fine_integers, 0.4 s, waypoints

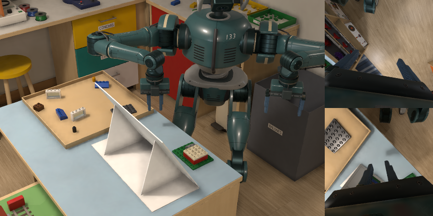R 391 -203 90, 1 0 -100, -22 98 0, 34. L 393 282 131, 0 0 -100, 0 100 0, 110. Base. Camera 1854 100 1079, -82 -15 -55, -18 98 0
39147,-20336,9041,-3415,31147,10,3353,39304,28221,13121,22,-31415,21,11000,0,0,0

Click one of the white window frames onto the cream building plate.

36390,-30352,9354,922,31381,-4,3350,39325,28212,13176,22,-31417,2,11000,-16,-6,-2
